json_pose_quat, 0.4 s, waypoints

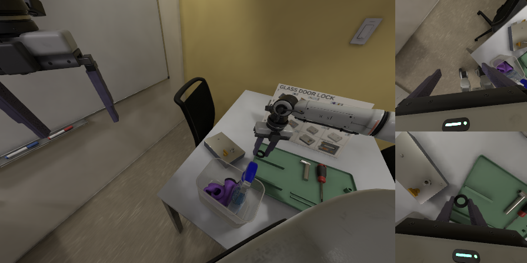R 389 -460 95, 0 0 -100, -54 -84 0, 42. L 465 121 407, 0 0 -100, 0 -100 0, 128. Base. Head -23 43. Camera 146 -33 597, 67 -29 -68, -39 -92 0
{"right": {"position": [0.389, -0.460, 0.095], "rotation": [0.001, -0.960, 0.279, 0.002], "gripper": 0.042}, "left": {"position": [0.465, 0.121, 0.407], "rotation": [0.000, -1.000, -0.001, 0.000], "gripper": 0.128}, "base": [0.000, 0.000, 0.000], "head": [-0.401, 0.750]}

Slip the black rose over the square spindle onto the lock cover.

{"right": {"position": [0.466, -0.392, 0.103], "rotation": [0.000, -0.958, 0.288, 0.000], "gripper": 0.034}}
